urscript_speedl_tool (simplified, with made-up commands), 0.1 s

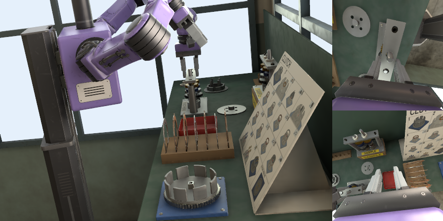R 85 216 1347, 53 85 -5, -9 0 -100, 34. L 47 382 1623, 0 100 0, -100 0 8, 37. Base. Camera 1341, -4 30 95, 99 13 0

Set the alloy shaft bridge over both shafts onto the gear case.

right: speedl(in_tool([0.000, 0.000, 0.000, 0.00, 0.00, 0.00]), a=5)
right: rq_move(163)
left: speedl(in_tool([-0.002, 0.000, 0.034, 0.00, 0.00, 0.00]), a=5)
left: rq_move(255)
set_base([0.000, 0.000, 0.00])
